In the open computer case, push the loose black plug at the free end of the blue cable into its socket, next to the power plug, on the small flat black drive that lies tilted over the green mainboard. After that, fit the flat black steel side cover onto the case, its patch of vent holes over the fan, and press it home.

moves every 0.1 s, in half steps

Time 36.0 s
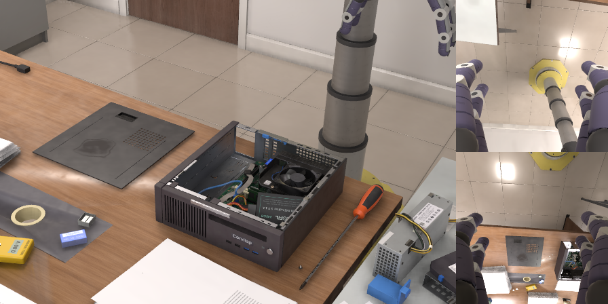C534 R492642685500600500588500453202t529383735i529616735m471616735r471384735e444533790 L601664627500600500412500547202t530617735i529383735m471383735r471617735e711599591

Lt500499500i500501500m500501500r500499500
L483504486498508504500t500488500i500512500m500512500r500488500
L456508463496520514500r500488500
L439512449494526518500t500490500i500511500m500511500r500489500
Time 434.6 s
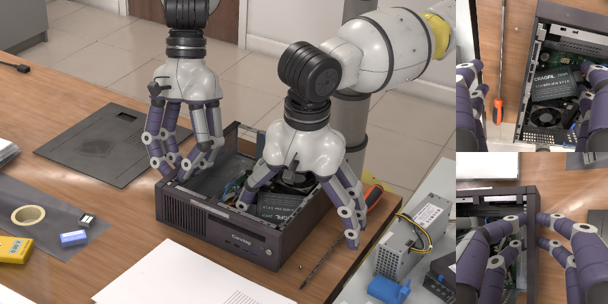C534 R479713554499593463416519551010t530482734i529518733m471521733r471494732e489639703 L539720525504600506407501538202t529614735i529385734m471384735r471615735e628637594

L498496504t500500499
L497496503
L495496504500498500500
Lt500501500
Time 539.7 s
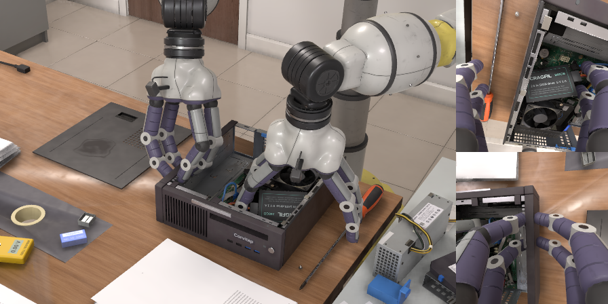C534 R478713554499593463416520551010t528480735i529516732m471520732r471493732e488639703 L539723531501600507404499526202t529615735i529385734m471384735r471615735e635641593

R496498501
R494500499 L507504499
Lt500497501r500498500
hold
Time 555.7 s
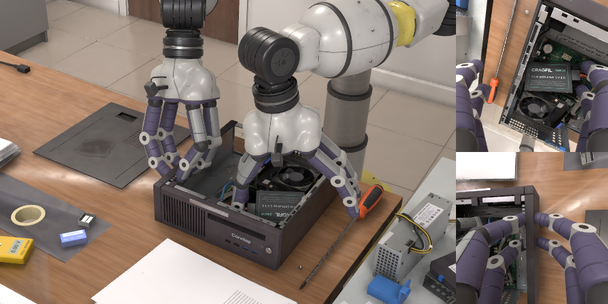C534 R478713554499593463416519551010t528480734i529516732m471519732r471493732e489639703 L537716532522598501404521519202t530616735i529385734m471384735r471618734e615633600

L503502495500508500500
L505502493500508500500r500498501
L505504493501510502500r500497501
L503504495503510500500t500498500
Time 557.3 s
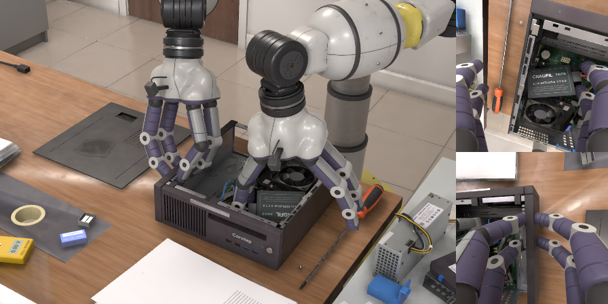C534 R478713554499593463416519551010t528480734i529515732m471519732r471493732e489639703 L538717528519598499407518531202t529615735i529385734m471384735r471615735e617634599

Lt501499501
L500496500
Lr500498501
L500498503t500499500
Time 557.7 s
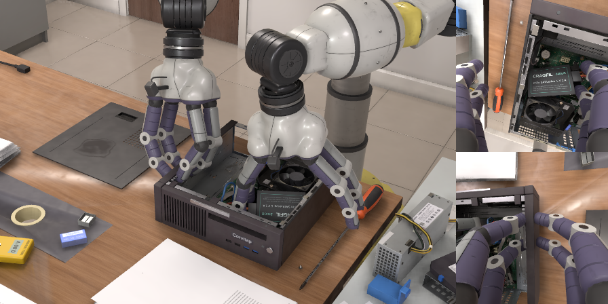C534 R478713554499593463416519551009t528480734i529515732m471519732r471493732e489639703 L538717528519598499407518531202t530615735i529385734m471384735r471614735e617633599

L500498503
L501498502
L501498502t500500499
L501498502
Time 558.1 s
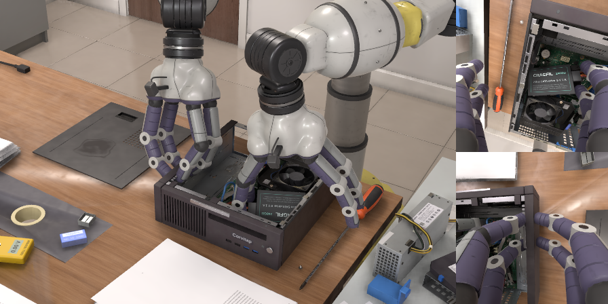C534 R478713554499593463416519551009t528480734i529515732m471519732r471493732e489639703 L538716529519598499407519531202t530614735i529385734m471384735r471615735e617633599

Lt500501500r500498501
hold
hold
Lr500498500
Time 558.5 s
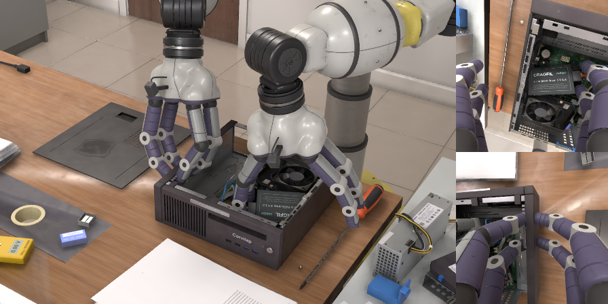C534 R478713554499593463416519551009t528480734i529515732m471519732r471493732e489639703 L538716529519598499407519531202t530615735i529385734m471384735r471615735e617633599

hold
L500500503
hold
L500500503
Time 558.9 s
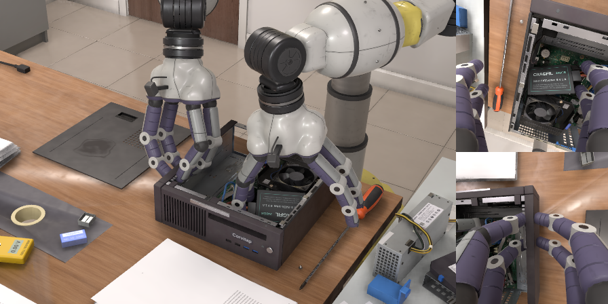C534 R478713554499593463416519551009t528480734i529515732m471519732r471493732e489639703 L538716529519598499407519531202t530615735i529385734m471384735r471615734e617633599

L501500504r500498501
L499500506
hold
hold
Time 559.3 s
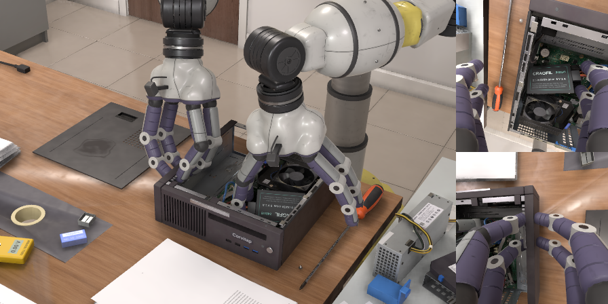C534 R478713554499593463416519551009t528480734i529515732m471519732r471493732e489639703 L537716530519598499407519531202t530615735i529385734m471384735r471616734e618633598

Lt499500499
hold
hold
hold
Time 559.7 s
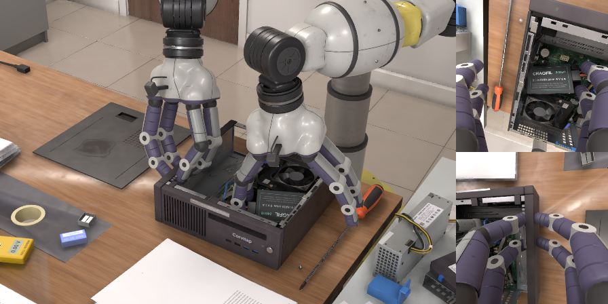C534 R478713555499593463416519551009t528480734i529515732m471519732r471493732e489639703 L537716530519598499407519531202t529615734i529385734m471384735r471616734e618633598

L501502502
L503502500r500497502
Lt501500501
L504502499
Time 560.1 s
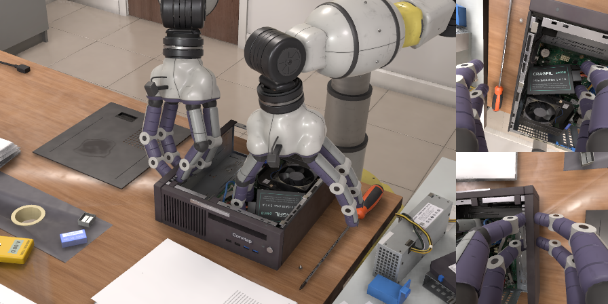C534 R478713555499593463416519551009t528480734i529515732m471519732r471493732e489639703 L538716530519598499407519531202t529615735i529385734m471384735r471616735e618633598

Lt501500501
L504504499
Lr500496501
hold
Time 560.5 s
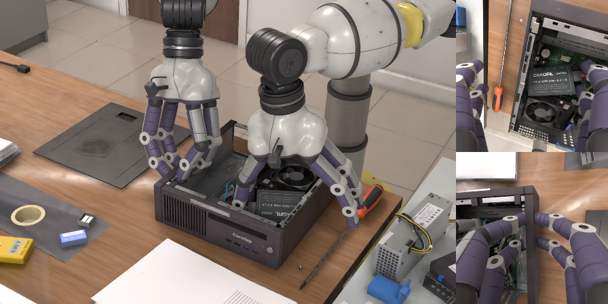C534 R478713555499593463416519551009t528480734i529515732m471520732r471493732e489639703 L538717529519598499407518531202t530616735i529385734m471384735r471615735e618633598

L503502500r500496500
Lt500500499
Lt499500499
Lr500497501
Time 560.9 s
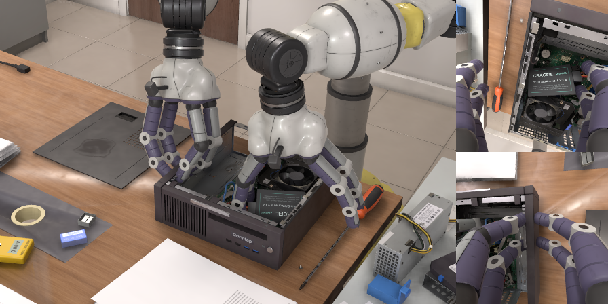C534 R478713555499593464416519551009t528480734i529515732m471520732r471493732e489639703 L538717529519598499407518531202t530616734i529385734m471384735r471615734e619634598

hold
hold
hold
L501500502t500499501r500497502
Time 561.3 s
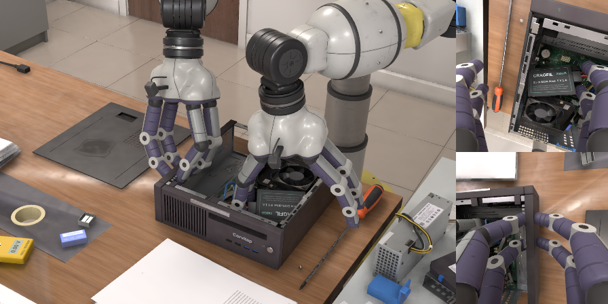C534 R478713555499593464416519551009t528480734i529515732m471520732r471493732e489639703 L538717529519598499407518531202t529616734i529385734m471384735r471615734e618634598

L501500504
hold
L501502504r500497501
L501502504
